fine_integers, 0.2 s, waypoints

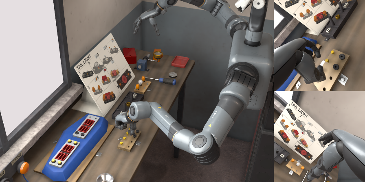R 561 -232 359, 0 0 -100, 100 0 0, 96, tips 17 -13 122, 29 106 123, 6 107 125, -18 107 121. L 536 203 58, 2 -1 -100, -84 54 -2, 13, tips 18 -26 107, 26 -66 109, 6 -43 74, -13 -40 66. Base. Camera 128 1464 1181, 23 -80 -56, -96 -28 1
56103,-23151,35942,-22206,-22204,10,9600,1684,-1273,12193,2906,10597,12349,560,10700,12461,-1797,10680,12108,53606,20317,5770,-14965,27481,-301,1252,1753,-2584,10750,2573,-6641,10899,560,-4329,7440,-1310,-4009,6617,0,0,0

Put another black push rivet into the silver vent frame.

56096,-23148,35953,-22215,-22210,6,9600,1682,-1267,12194,2905,10594,12350,560,10697,12462,-1797,10676,12109,50907,19220,3856,-14954,27541,-294,1260,1761,-2579,10749,2524,-6620,10893,560,-4331,7452,-1327,-3981,6627,5,1,-4
